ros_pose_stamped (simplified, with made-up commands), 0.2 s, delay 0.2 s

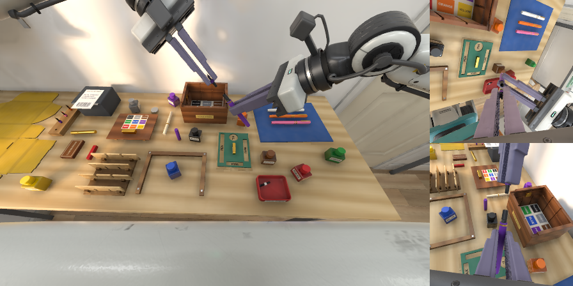R 441 -59 181, 30 64 -71, 90 -43 0, 12. L 472 14 251, -29 -64 -71, 37 -76 53, 8. Base. Head 0 56. Camera 141 0 453, 56 0 -83, 0 -100 0
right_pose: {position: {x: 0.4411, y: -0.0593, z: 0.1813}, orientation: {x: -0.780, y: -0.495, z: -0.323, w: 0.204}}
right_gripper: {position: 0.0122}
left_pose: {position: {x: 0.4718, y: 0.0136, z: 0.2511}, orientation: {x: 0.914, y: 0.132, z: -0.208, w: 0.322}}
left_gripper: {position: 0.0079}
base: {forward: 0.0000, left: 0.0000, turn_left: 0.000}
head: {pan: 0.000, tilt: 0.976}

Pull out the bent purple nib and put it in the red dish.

right_pose: {position: {x: 0.4415, y: -0.1118, z: 0.1812}, orientation: {x: -0.780, y: -0.495, z: -0.324, w: 0.204}}
right_gripper: {position: 0.0002}
left_pose: {position: {x: 0.4122, y: -0.0365, z: 0.2259}, orientation: {x: 0.955, y: 0.063, z: -0.139, w: 0.254}}
left_gripper: {position: 0.0000}
base: {forward: -0.0001, left: 0.0000, turn_left: 0.000}
head: {pan: -0.002, tilt: 0.976}
